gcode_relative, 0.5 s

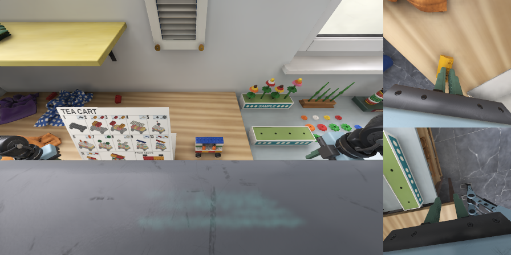R 261 -438 172, 0 1 -100, -100 -1 0, 30. L 292 609 31, 0 0 -100, 63 -78 0, 9. Base. Head 0 57. Camera 115 0 624, 55 0 -84, 0 -100 0

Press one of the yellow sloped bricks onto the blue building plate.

T2 G91 G1 X-0.1 Y-0.1 Z85.5 A0.1 B0.0 C-5.5 S0.0
